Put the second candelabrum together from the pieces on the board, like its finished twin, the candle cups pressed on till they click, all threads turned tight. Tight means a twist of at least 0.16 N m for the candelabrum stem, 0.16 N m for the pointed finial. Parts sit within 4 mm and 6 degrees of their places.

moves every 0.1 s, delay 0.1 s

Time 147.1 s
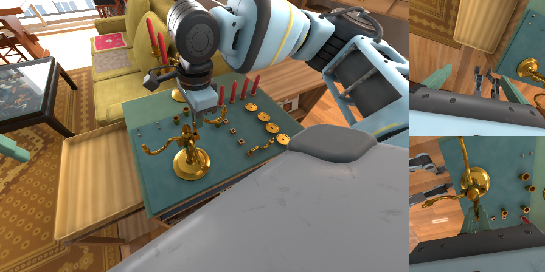C554 R495579314499600500455499589009e570535334 L408560272500600501584499554110e376530206 E468554

R500509500
R500509500
R500510500
R500510500
R500509500
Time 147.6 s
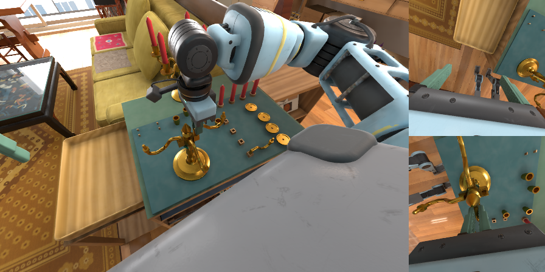C554 R495585314499600501455499589009e569538334 L408560272500600501584499554110e376530206 E468554

R500505500
hold
hold
R500502500500500500513
hold
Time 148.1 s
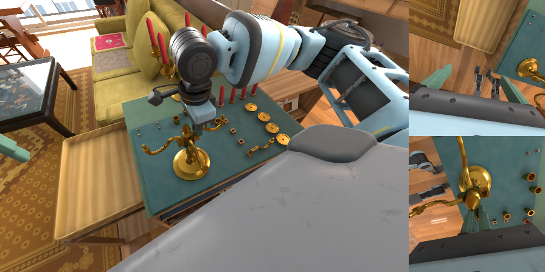C554 R494587314499600501455499589009e569539334 L408560272500600501584499554110e376530206 E468554

hold
hold
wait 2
R500490500e501490500
R501480501500500500503e502487500
R507472506500504500500e509488499
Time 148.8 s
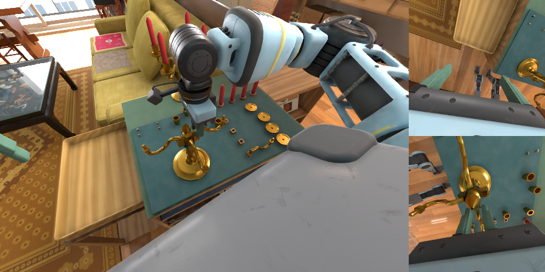C554 R495585314499600501455499589022e570538334 L408560272500600501584499554110e376529206 E468554

R516471512499509500506e517488497
R528481521499516500500e530491494
R538494528500521500506
R542500531500524500500
R543501531500524500506
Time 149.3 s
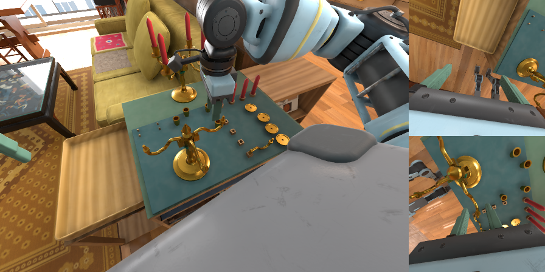C554 R508576325499600501480499598037e582534332 L408561272500600501584499554110e375530206 E468554

R542500531500524500500
R542501531500524500506
R542501531500524500500
R542502531500523500506
R541504531500523499500
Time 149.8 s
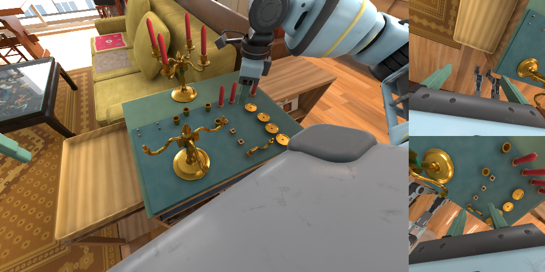C554 R530576342498600500525500597055e603537324 L408560272500600501584499554110e375530206 E468554

R541506531500524499506
R541511530500523500500
R540517529500522500505
R537524527500521500500
R533530525500519500503
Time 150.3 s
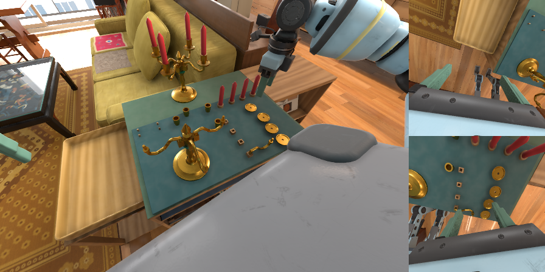C554 R552583358499600500563501578066e615539316 L408560272500600501584499554110e375530206 E468554

R529537521500516500500
R524541518501514500500
R519546514501511499500
R513548509500507499500
R508546506500504500500e498506502
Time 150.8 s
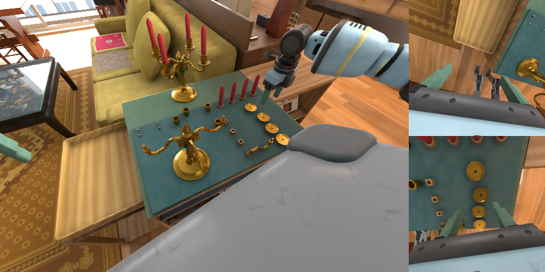C554 R565605368499600500581501558069e619543312 L408560272500600501584499554110e375530206 E468554

R505542504501503500503e497504503
R503531502
R501520500
R500512500
R500508500
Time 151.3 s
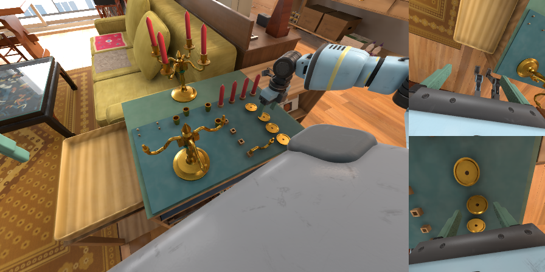C554 R567621370499600500583501555072e617545313 L408560272500600501584499554110e376529206 E468554

R500504500
hold
hold
R500500500
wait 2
R501507500
R501515499
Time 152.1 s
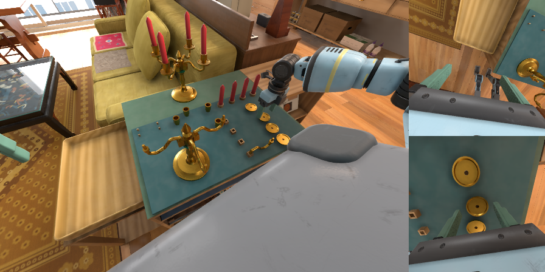C554 R567623370499600500583501556072e617546314 L408560272500600501584499554110e376530206 E468554

R501518499
R501515500
R500509500
hold
hold
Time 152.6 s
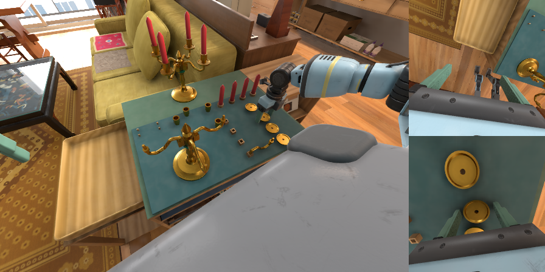C554 R568630369499600500583501556072e616548314 L408560272500600501584499554110e376530206 E468554

R500500500500500501472
hold
hold
hold
hold
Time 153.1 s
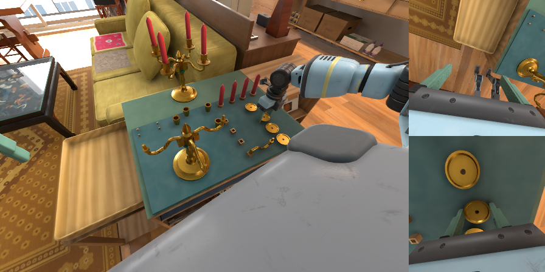C554 R567630369498600500583501556055e616548314 L408560272500600501584499554110e376530206 E468554

hold
R500488500
R499475500
R498464499
R497459498
R494452496
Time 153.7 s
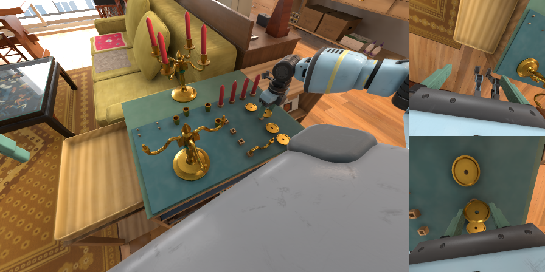C554 R567621369498600501583501555054e618546313 L408560272500600501584499554110e376530206 E468554

R491449494
R486449491
R482450489
R477452486e494489507
R473456483
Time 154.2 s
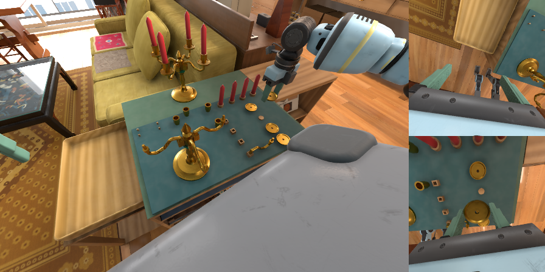C554 R561594365498600501583501555054e619541312 L408560272500600501584499554110e376530206 E468554

R468461480500500499500
R464467477
R460472475
R459478473e478491516
R457483471e475490517
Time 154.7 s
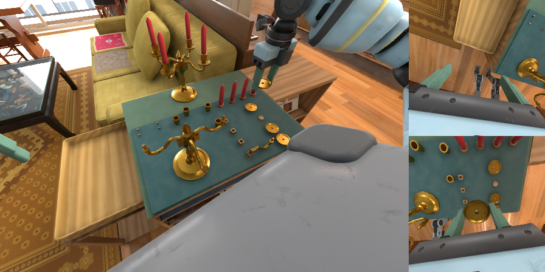C554 R544574354499600501583500555054e612537318 L408560272500600501584499554110e376530206 E468554

R455487471500500500500e471491518
R454492470e466492518
R454495470e464492517 Le501499500
R454498470500500500500e460493516
R454499470e457492514
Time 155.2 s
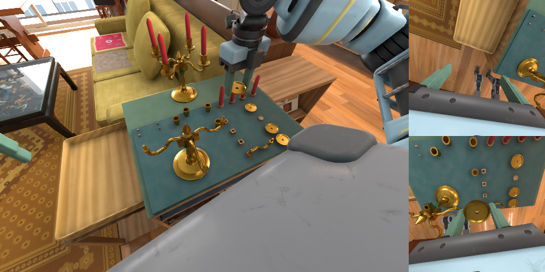C554 R520569337500600501583499555054e595532327 L408560272500600501584499554110e376530206 E468554

R454499470
R454500470500500500500
R454500470
R454500470
R454500470500500500500e449492500
